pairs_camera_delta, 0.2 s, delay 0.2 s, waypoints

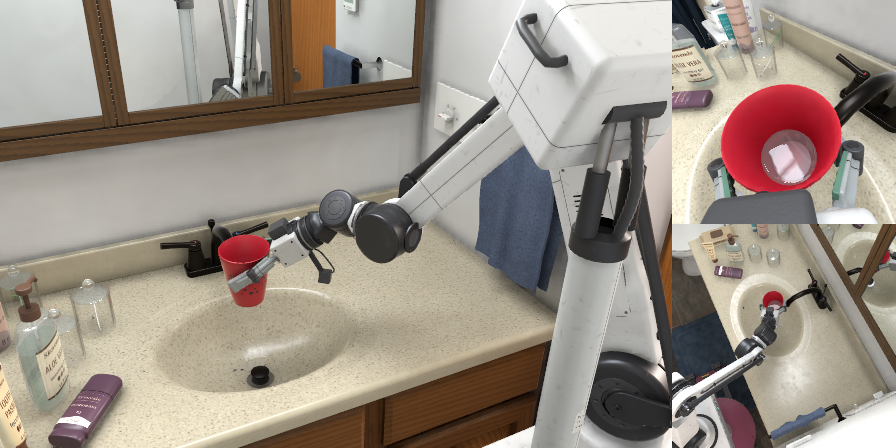R -190 90 1231, -83 44 35, 9 -51 85, 93. Camera 774, 0 -89 -46

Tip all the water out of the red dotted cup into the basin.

position x=+47 y=+8 z=+45 rotation rx=+6.0 ry=+4.0 rz=+0.4 grip=-30
